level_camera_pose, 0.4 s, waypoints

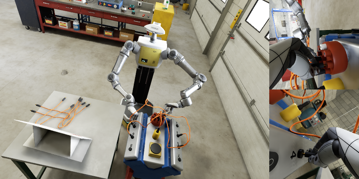R 147 1157 838, -11 78 -61, 49 -49 -72, 1, tips 16 38 135, 17 63 136, 7 48 68, -12 47 60. L 431 1082 910, -45 61 -65, 84 4 -55, 2, tips 16 -37 134, 18 -62 135, 7 -49 67, -11 -47 60. Base. Camera 1200, 10 66 74, 99 -14 0
R537789460489578439549451428001t500500500i500500500m500500500r500500500 L608770477455561435584504445002t500500500i500500500m500500500r500500500 B500500500

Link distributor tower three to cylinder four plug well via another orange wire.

R537790459488578438549450429000t505538482i507463481 L608771477454561436584505445001t503466484i505531483
